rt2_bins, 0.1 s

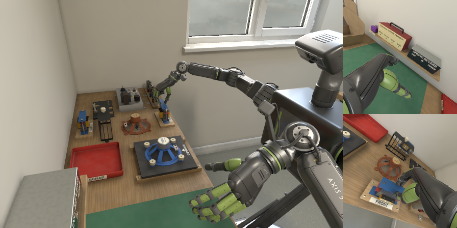R 386 -640 123, 4 1 -100, 100 -6 4, 19, tips 14 31 124, 23 64 125, 6 68 125, -10 43 56, -22 41 51. L 499 171 322, 66 -51 -56, -61 -79 1, 96, tips 15 12 123, 21 -106 124, 4 -106 125, -13 -107 122, -28 -104 102. Base. Camera 671 495 698, -25 -84 -49, -96 28 2

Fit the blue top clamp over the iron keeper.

0 126 129 126 128 128 128 243 128 128 128 128 128 128 128 128 128 128 128 128 128 128 128 128 128 128 128 128 128 0 128 128 128 128 128 128 128 128 128 128 128 128 128 128 128 128 128 128
